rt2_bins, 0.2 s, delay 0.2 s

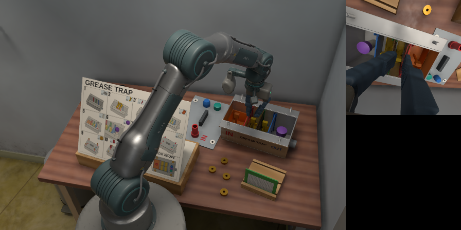R 355 -515 167, 1 0 -100, 61 79 1, 16. Base. Camera -573 -78 1197, 69 -10 -72, -20 -98 -6

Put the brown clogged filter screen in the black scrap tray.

0 127 127 124 128 128 128 209 128 128 128
